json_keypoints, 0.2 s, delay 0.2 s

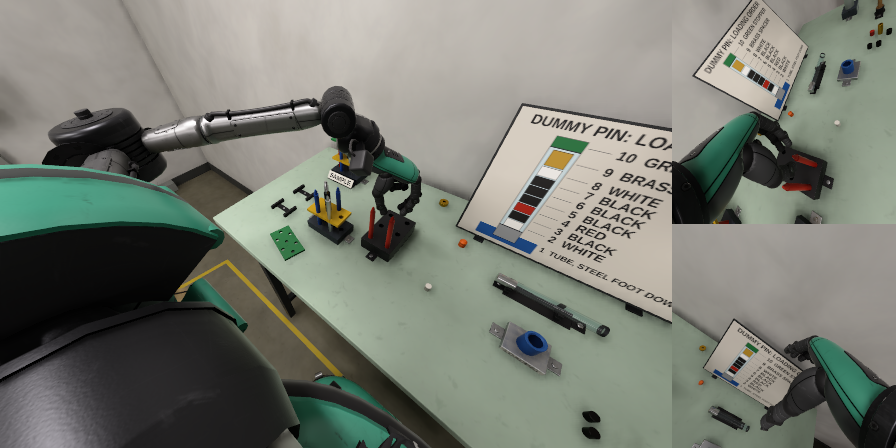R 564 -88 1314, 0 0 -100, 100 0 0, 96, tips 15 -12 123, 21 106 124, 4 106 125, -13 107 122, -28 104 102. L 429 183 1016, 0 0 -100, -69 72 0, 23, tips 15 -28 124, 23 -65 125, 6 -66 125, -10 -40 67, -21 -39 59. Base. Head 39 43. Camera 101 52 1338, 51 45 -73, 62 -78 -5
{"right": {"points": [564.1, -87.9, 1434.2, 505.7, -87.9, 1314.4, 621.7, -87.9, 1314.0], "thumb": [14.9, -12.0, 123.1], "index": [21.1, 105.6, 124.2], "middle": [3.9, 106.3, 125.3], "ring": [-12.5, 106.7, 121.6], "little": [-28.2, 104.4, 102.2]}, "left": {"points": [428.1, 182.9, 1135.6, 413.8, 198.1, 1015.5, 443.3, 167.2, 1015.7], "thumb": [15.1, -27.7, 124.0], "index": [23.4, -65.4, 125.5], "middle": [6.3, -65.5, 125.3], "ring": [-9.6, -39.9, 66.6], "little": [-21.4, -38.7, 59.5]}, "base": [0.0, 0.0, 0.000], "head": [0.675, 0.755]}

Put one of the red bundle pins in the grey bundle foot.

{"right": {"points": [564.1, -87.8, 1434.1, 505.7, -87.8, 1314.3, 621.7, -87.8, 1313.9]}, "left": {"points": [428.0, 183.4, 1103.1, 413.4, 198.6, 983.0, 443.4, 167.7, 983.2], "thumb": [15.3, -28.3, 124.0], "middle": [6.3, -65.6, 125.3], "ring": [-9.7, -40.4, 67.0], "little": [-21.2, -38.7, 59.5]}, "base": [0.2, 0.0, 0.000]}
